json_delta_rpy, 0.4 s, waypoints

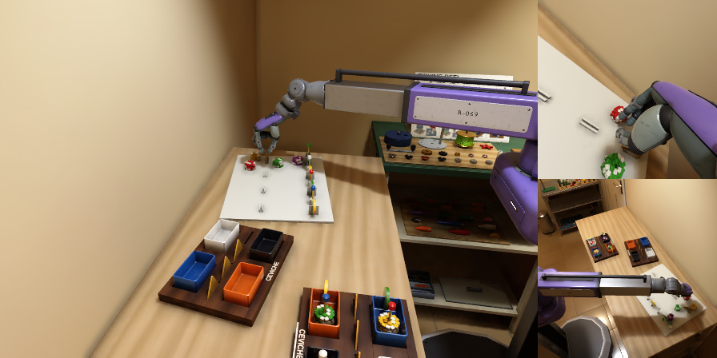R 807 -221 87, 0 0 -100, 99 16 0, 12, tips 15 34 122, 24 61 122, 6 61 123, -9 31 78, -18 32 70. Base. Camera 522 957 599, 20 -87 -46, -97 -23 1

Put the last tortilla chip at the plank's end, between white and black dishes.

{"arm": {"position": {"x": 8.4, "y": -72.4, "z": -13.2}, "rotation": {"roll": 0.3, "pitch": 0.2, "yaw": 0.8}, "thumb": {"thumb_x": 0.1, "thumb_y": -0.2, "thumb_z": 0.0}, "index": {"index_x": 0.0, "index_y": -0.1, "index_z": 0.0}, "middle": {"middle_x": 0.0, "middle_y": -0.8, "middle_z": 0.0}, "ring": {"ring_x": -0.3, "ring_y": -0.4, "ring_z": -1.2}, "little": {"little_x": 0.3, "little_y": 0.3, "little_z": 0.2}}, "base": {"forward": 0.0, "left": -0.3, "turn_left": 0.0}}
